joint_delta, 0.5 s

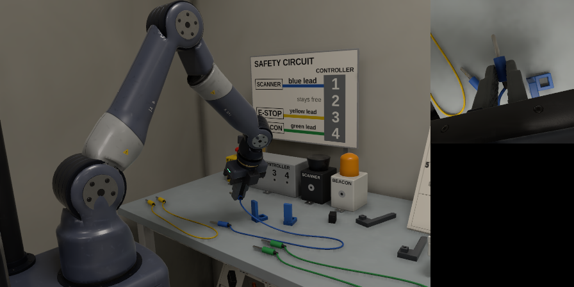R joints 7 42 93 40 48 -109, 524 52 81, 12 46 -88, 97 -26 0, 13. Torso joints 540. Base. Camera -250 -692 462, 67 71 -21, 72 -69 -7

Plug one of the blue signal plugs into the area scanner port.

R505458506502434693487
